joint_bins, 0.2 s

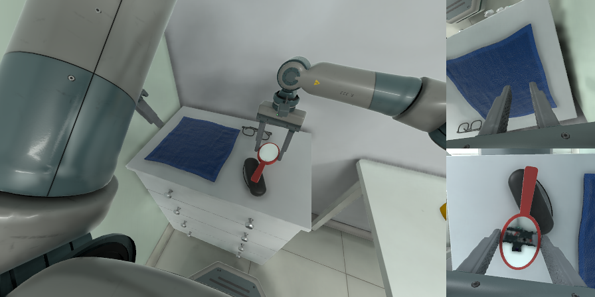R joints 94 15 -90 95 -77 91 -90, 545 11 923, -16 2 -99, 17 99 -1, 73. L joints 134 -12 120 126 77 66 65, 486 417 992, 28 -17 -94, 25 96 -10, 33. Torso joints 628. Base. Camera 131 28 1353, 64 24 -73, 34 -94 0

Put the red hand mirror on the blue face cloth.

128 121 128 122 128 122 158 131 127 128 129 128 123 126 105 66 128 128 128 128
